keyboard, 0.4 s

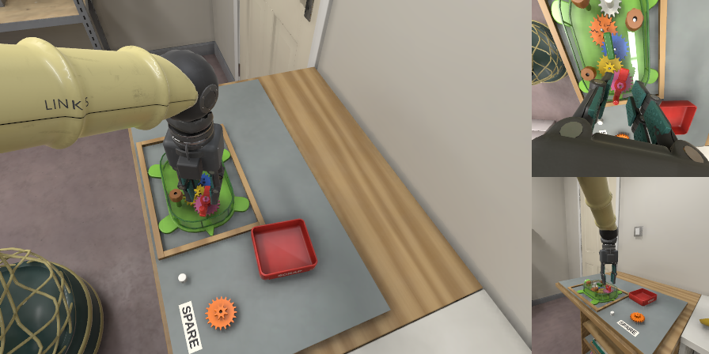R -86 484 319, 1 100 0, 100 -1 -9, 33. Camera 594, 5 81 58, 100 -6 0

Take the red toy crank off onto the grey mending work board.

> f13 s1
